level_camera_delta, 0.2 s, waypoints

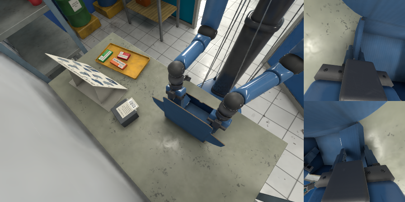R 39 751 326, -2 92 -39, -78 23 59, 56. L 210 792 180, -29 88 -37, -78 1 63, 13. Base. Camera 820, -11 90 43, 99 13 0

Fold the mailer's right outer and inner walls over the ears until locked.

R496515498506504519490 L500505500500500500494 B500500500
